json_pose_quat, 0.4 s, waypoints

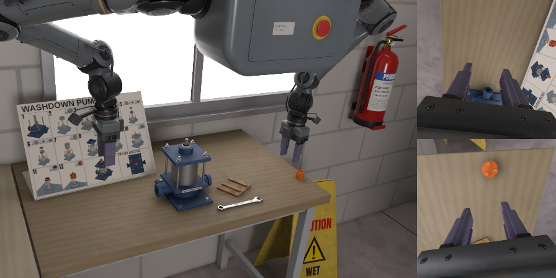R 299 -399 883, 0 1 -100, -99 -14 0, 50. L 312 269 987, 0 0 -100, 100 0 0, 50. Base. Camera -747 577 1570, 78 -47 -42, -48 -87 9
{"right": {"position": [0.299, -0.399, 0.883], "rotation": [0.003, -0.755, 0.656, 0.001], "gripper": 0.050}, "left": {"position": [0.312, 0.269, 0.987], "rotation": [0.000, 0.708, 0.706, 0.000], "gripper": 0.050}, "base": [0.000, 0.000, 0.000]}

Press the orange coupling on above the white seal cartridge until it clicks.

{"right": {"position": [0.290, -0.459, 0.850], "rotation": [0.002, -0.759, 0.651, 0.001]}, "left": {"position": [0.313, 0.269, 0.988]}}
